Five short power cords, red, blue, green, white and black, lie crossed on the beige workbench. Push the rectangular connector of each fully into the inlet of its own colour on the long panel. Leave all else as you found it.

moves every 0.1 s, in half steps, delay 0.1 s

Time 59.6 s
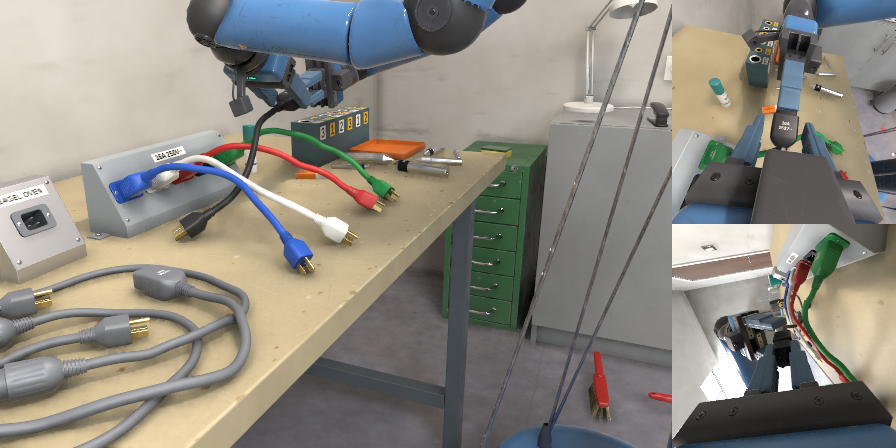C518 R481528523455519413509598516020e572483541 L479530519538557573589500454054e529495442

L500498500500500500460
L500498500500500500465
hold
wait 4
R503500499500498500526
hold
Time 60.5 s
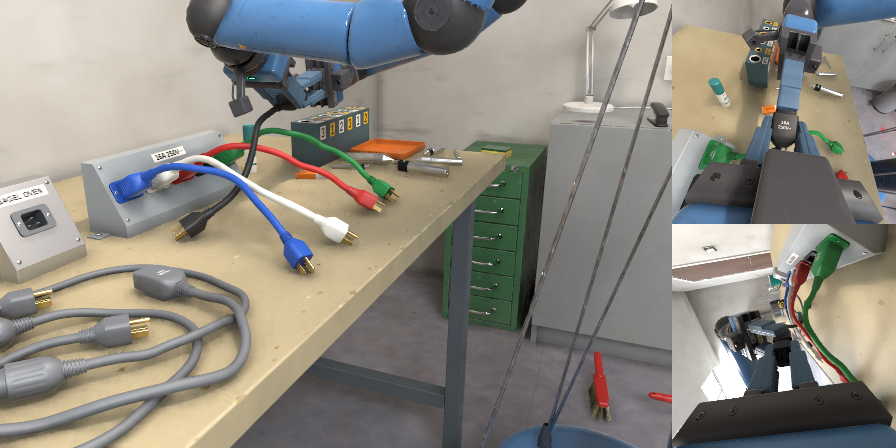C518 R481528523454518413509598516020e572483541 L479530519538557573589500454034e529495442

hold
R501498498
hold
R500498500
R508498512502500501500
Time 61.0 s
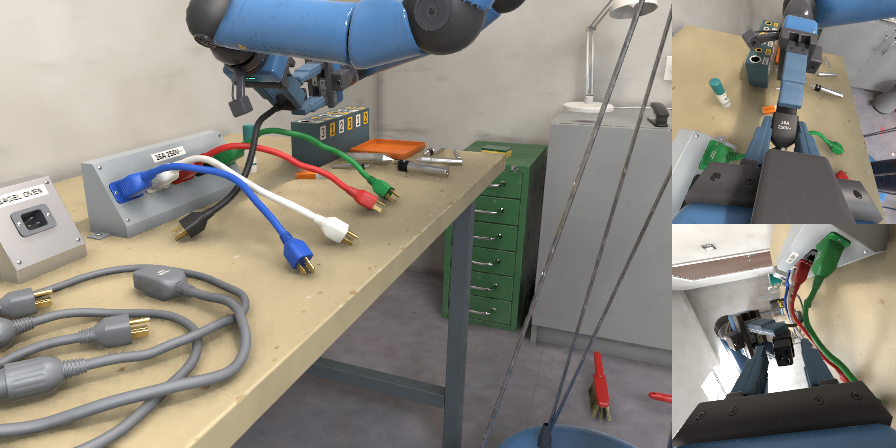C518 R481528523455518413509598516046e572483542 L479530519538557573589500454034e529495442

R517494534504500500500
R523494546515496496500 L496502498498496499500
R526500545532490493500 L486506496492486499500
R523508541541488492500 L477508492488476497500
R520512538541488492500 L472510489485470495500
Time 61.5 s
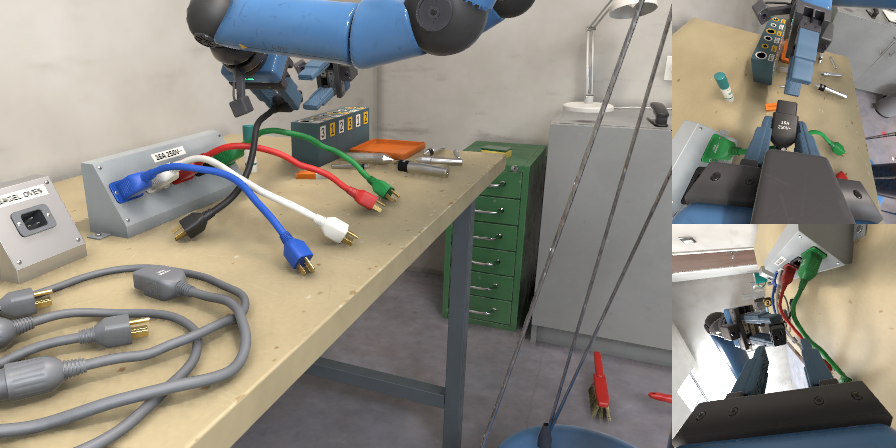C518 R486528533460535415511594534046e576485543 L477531519533559573592497460034e529495442

R513518524530490492500 L472514489481464494500
R503528508515496496500 L472514489481460494500
R498526499505498498500 L472514489478458495500
R499514497 L474512488478458495500
L474512488479458493500
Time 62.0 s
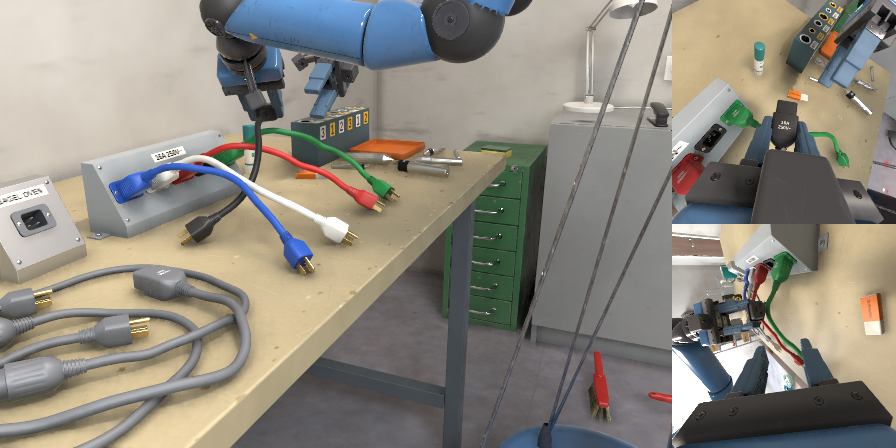C518 R488534537467552421513585551046e575484544 L468534516511571570599488497034e534498440

L477514487479458493500
L477512487478458495500
L478512486479458493500
L480512486479458493500
L477514487479458493500
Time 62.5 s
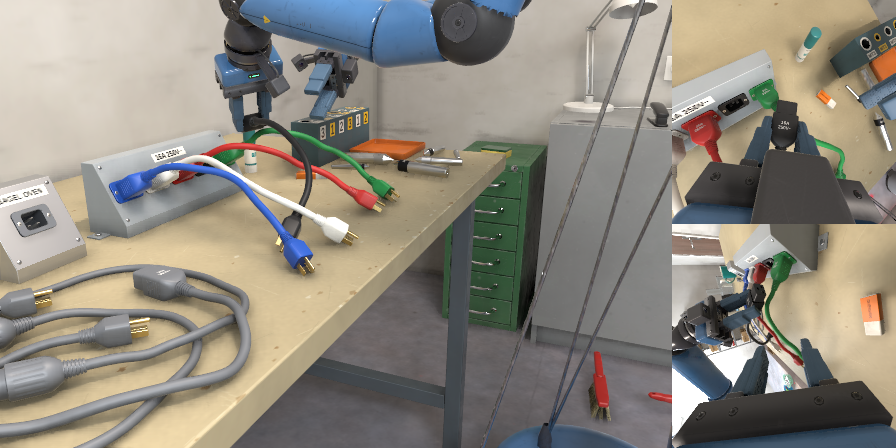C518 R488534537467552421513585551046e575484544 L462538512490584554591485540034e537498441

L479514488479460493500
L480514486479458493500
L481516485479458493500
L481518485479458493500
L480520486479460493500
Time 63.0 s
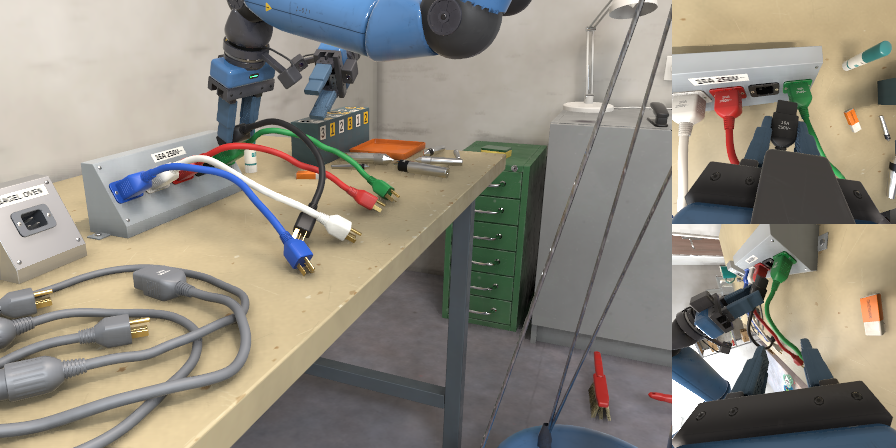C518 R488534537467552421513585551046e575484544 L456543509479593530566491574034e534497445

L479520488481464494500
L479522493485474495500
L478526499492486499500
L484520502498494499500
L493508501
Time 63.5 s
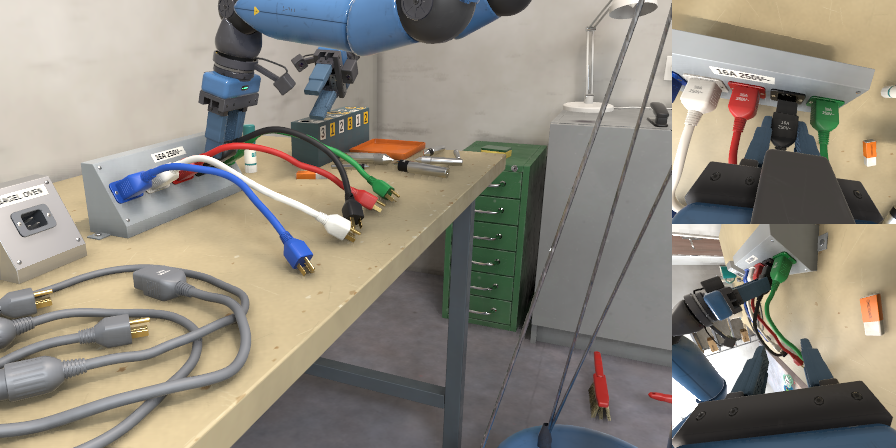C518 R488534537467552421513585551046e575484544 L450550507477597512546500589034e528492452

hold
L503498499
hold
hold
hold
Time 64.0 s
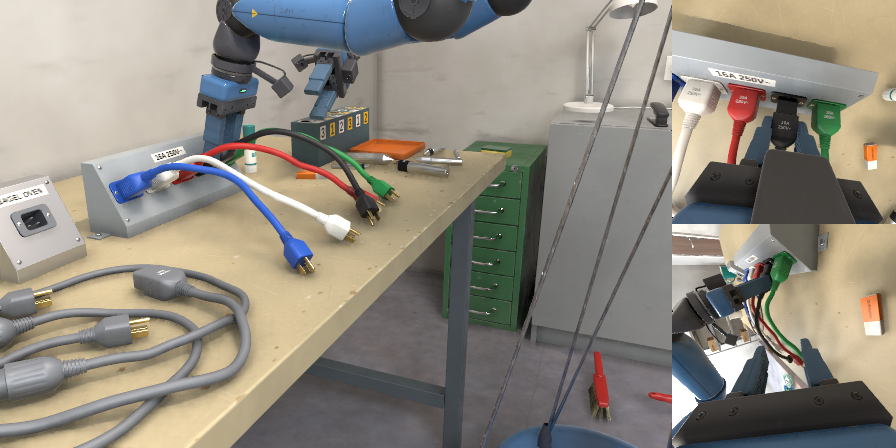C518 R488534537467552421513585551046e575484544 L449550507477597512545500589034e527492452

hold
hold
hold
hold
L497500501
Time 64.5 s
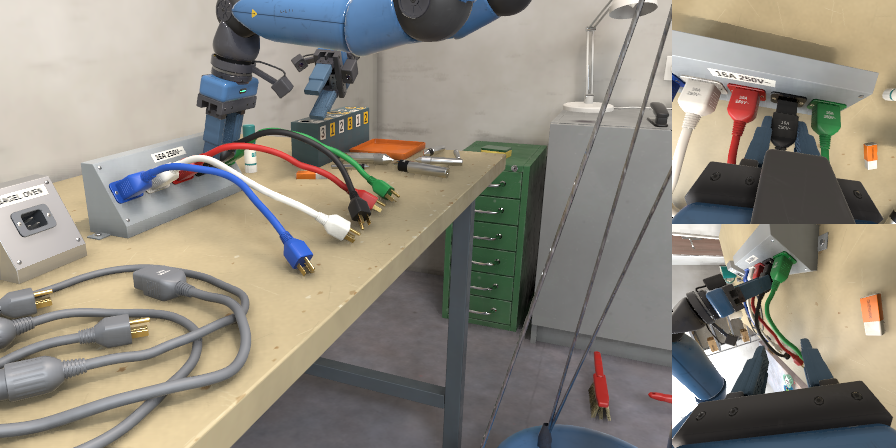C518 R488534537467552421513585551046e575484544 L449551507477597512545500589034e527492452

L495502502498500499500
L494502504
L490504507
L489506506
L489506506
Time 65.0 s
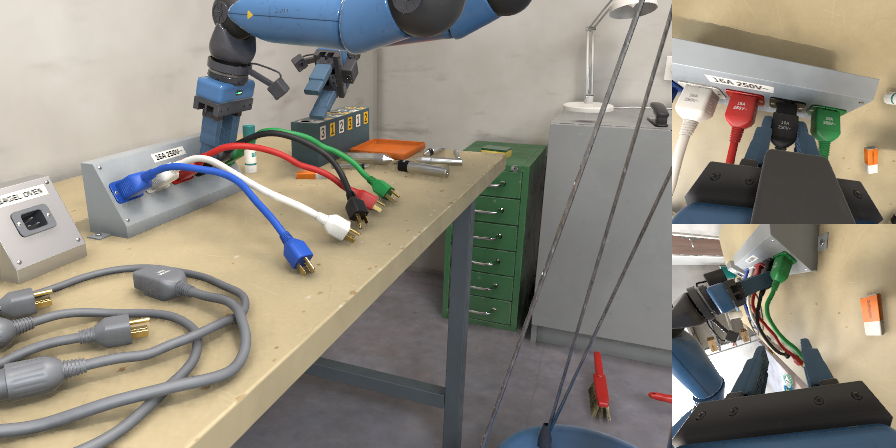C518 R488534537467552421513585551046e575484544 L448551508477597511545500589034e525490454

L489506504
L492504503
hold
hold
L489506504
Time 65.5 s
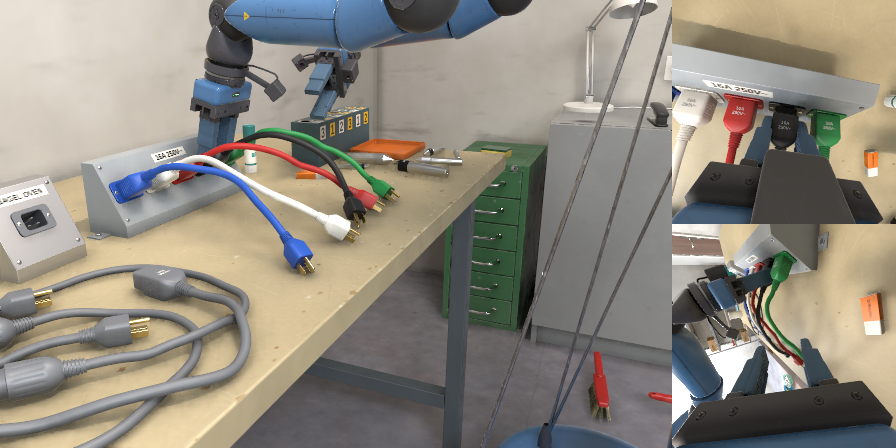C518 R488534537467552421513585551046e575484544 L446552509478597511545500589034e524489455

L484510506
L481512507
R497502501500500500500 L478514510
L475516511
L473518512
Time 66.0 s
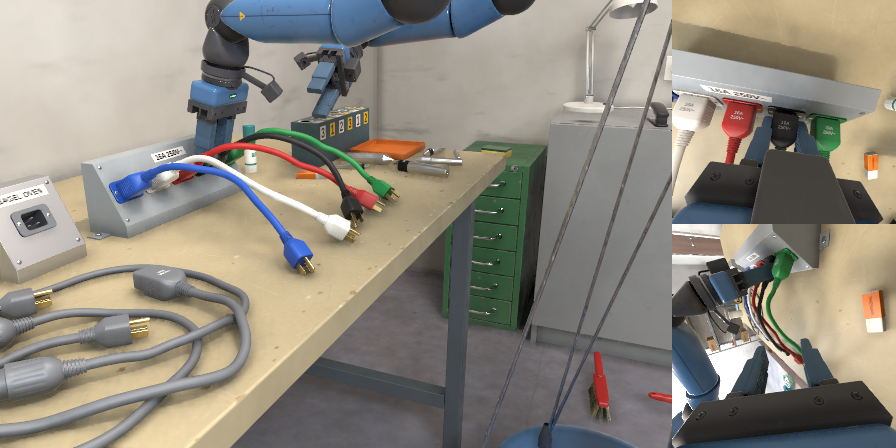C518 R490533536467552422512585551046e575484544 L445553509478597511545500589034e521487457

hold
L481512509
L487508505
L496502500
R495504502500500500500 L500500500
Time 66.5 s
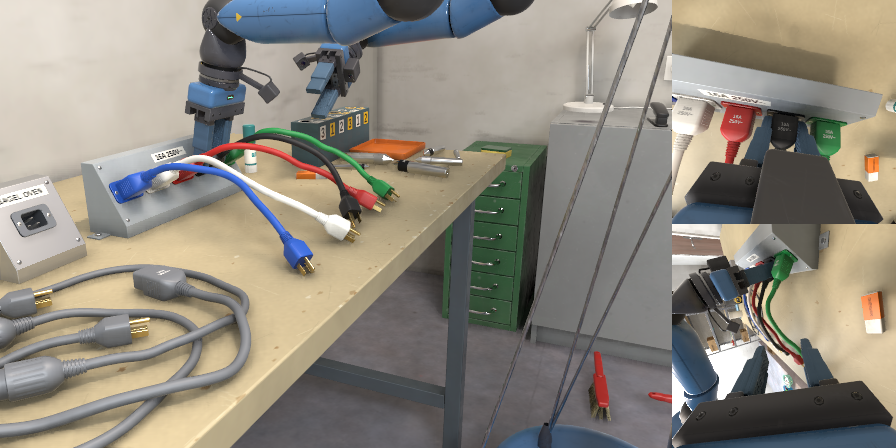C518 R489533537467552422513585551046e575484544 L444554510479597510545500589034e520486457

L503496499
R503498499 L503496499
L503496497
hold
hold
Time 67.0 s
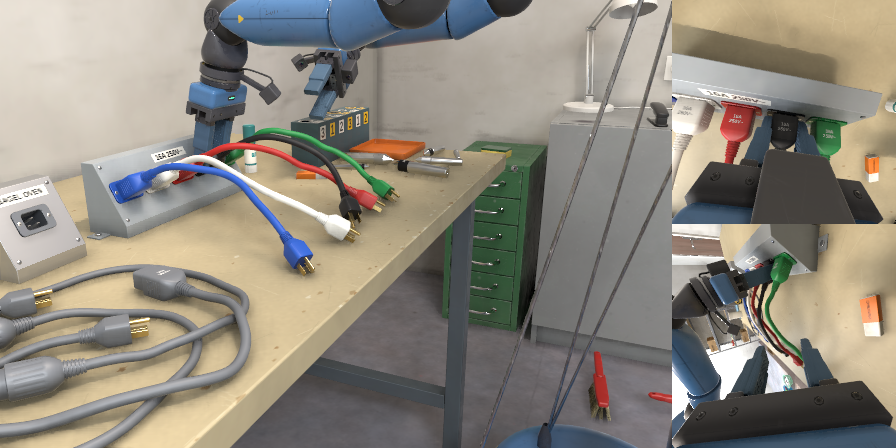C518 R488534537467552422513585551046e575485544 L444554510478597511545500589034e522488456

L503498499
L500498500
hold
hold
L500500500500500500500
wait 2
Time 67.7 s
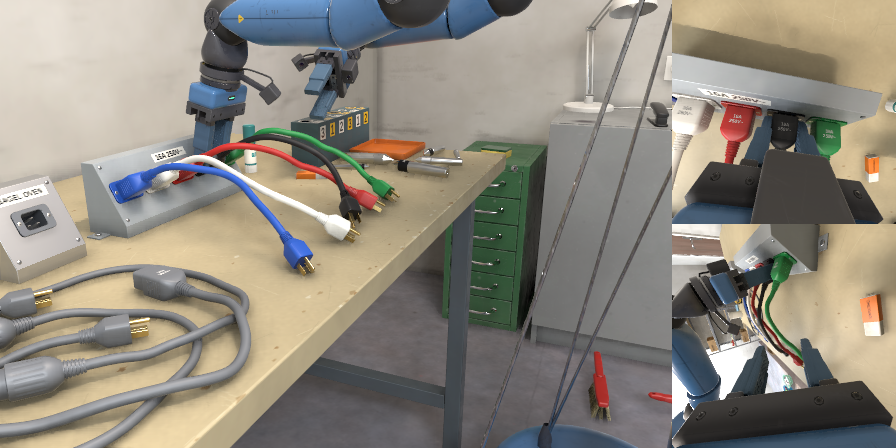C518 R488534537467552421513585551046e575484544 L444554510478597511545500589034e522488456

hold
L500500500500500500514
hold
hold
hold
hold
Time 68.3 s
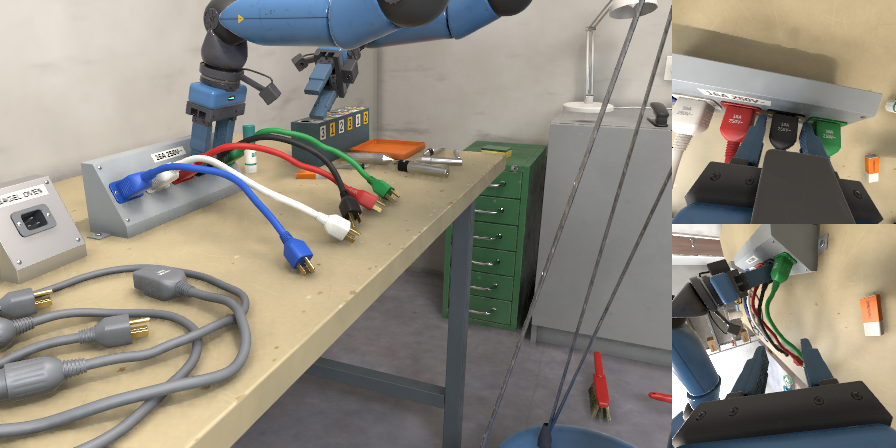C518 R488534537467552422513585551046e575484544 L444554510478597511545500589048e521488456

L505484498
L511462494
L521444488504500506500
L527432484507500514500
L531436479509500519500
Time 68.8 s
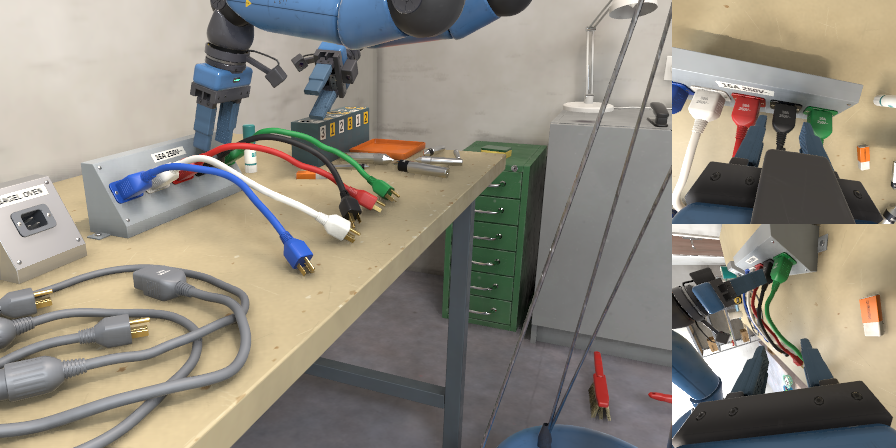C518 R488534537467552421513585551046e575484544 L447546509476596512545500589048e525491454

L534450478513500525500
L534464478515500529500
L529468480514500528500
L523474484511500525500
L518482489509500519500
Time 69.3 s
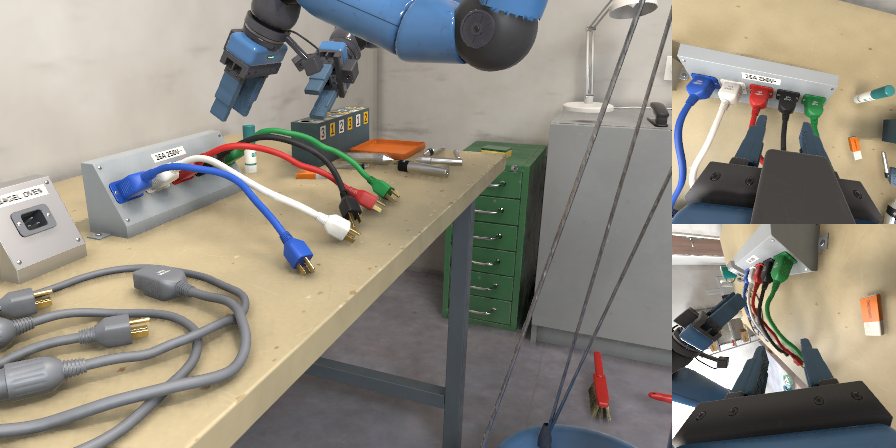C518 R488534537467552421513585551046e575484544 L456532502452584524545500589048e543500441

R500500500 L512488492
L503494497503500503500
L500500500
hold
hold
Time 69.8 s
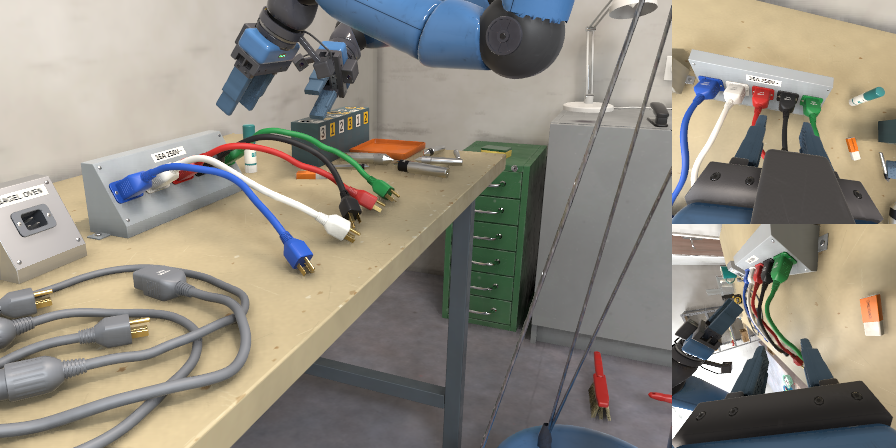C518 R488534537467552422513585551046e575484544 L458530501447580527545500589048e550502436

hold
hold
hold
hold
hold
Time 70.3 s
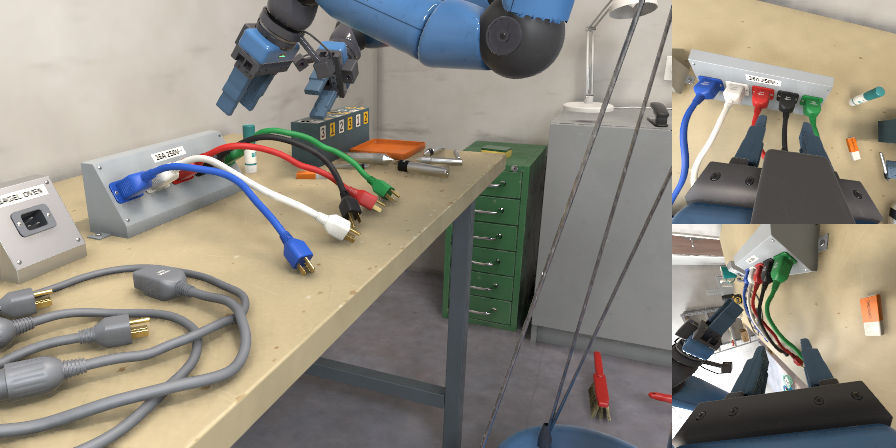C518 R488534537467552422513585551046e575484544 L458530501447580527545500589048e550502436

hold
hold
hold
hold
hold
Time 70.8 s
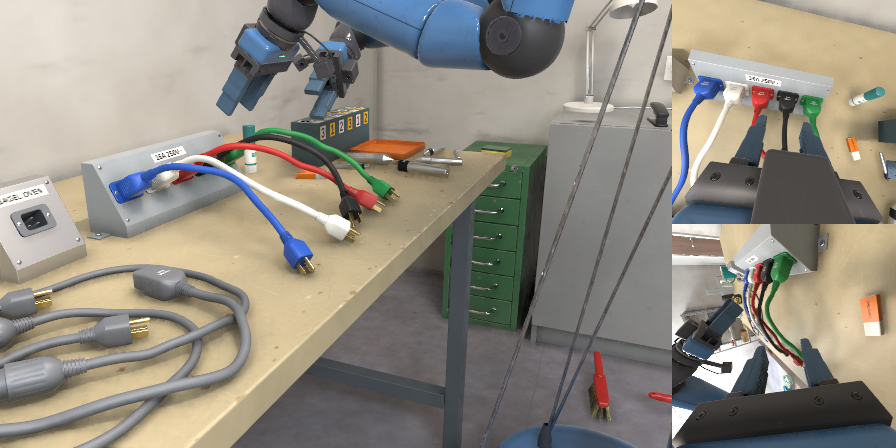C518 R488534537467552422513585551046e575484544 L458530501447580527545500589048e550502436

done
